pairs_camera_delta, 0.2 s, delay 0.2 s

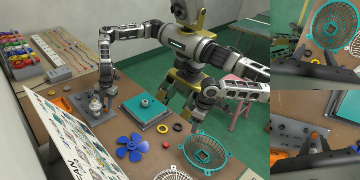R -151 82 985, -7 86 51, 93 24 -28, 33. L 269 154 817, -2 79 62, -60 49 -64, 64. Base. Camera 718, 2 -79 -62

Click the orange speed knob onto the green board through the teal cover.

R: position x=+0 y=+19 z=+15 rotation rx=+0.0 ry=+0.0 rz=+0.1 | L: position x=+0 y=+0 z=+0 | base forward=+0 left=+0 turn_left=+0.0
